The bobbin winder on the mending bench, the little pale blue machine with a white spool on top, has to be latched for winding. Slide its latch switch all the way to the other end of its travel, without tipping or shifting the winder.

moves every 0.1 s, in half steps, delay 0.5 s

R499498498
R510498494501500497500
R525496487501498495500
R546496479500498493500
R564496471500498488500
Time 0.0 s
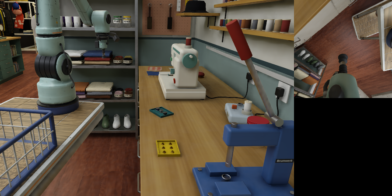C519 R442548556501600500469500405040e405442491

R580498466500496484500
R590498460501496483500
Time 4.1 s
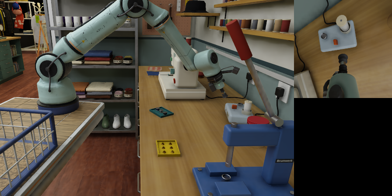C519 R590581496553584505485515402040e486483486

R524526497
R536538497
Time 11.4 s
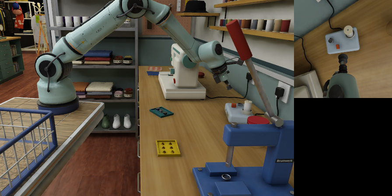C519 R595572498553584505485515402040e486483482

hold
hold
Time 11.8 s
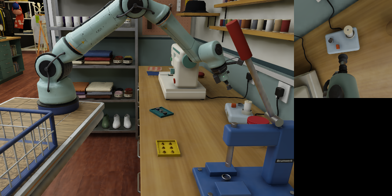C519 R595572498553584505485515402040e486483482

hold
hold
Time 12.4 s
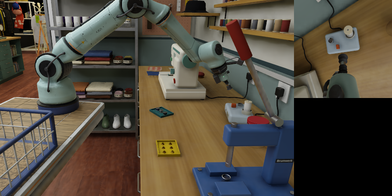C519 R595572498553584505485515402040e486483482

done
